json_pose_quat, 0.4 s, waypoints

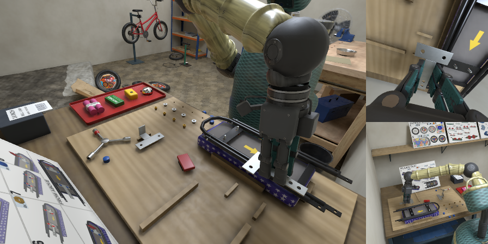R 647 350 126, -1 20 -98, -100 -8 -1, 23. Camera 978 427 415, -55 -62 -56, -77 64 5
{"arm": {"position": [0.647, 0.350, 0.126], "rotation": [0.073, -0.731, 0.674, 0.072], "gripper": 0.023}}

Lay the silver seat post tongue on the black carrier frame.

{"arm": {"position": [0.577, 0.380, 0.126], "rotation": [0.070, -0.731, 0.675, 0.075], "gripper": 0.012}}
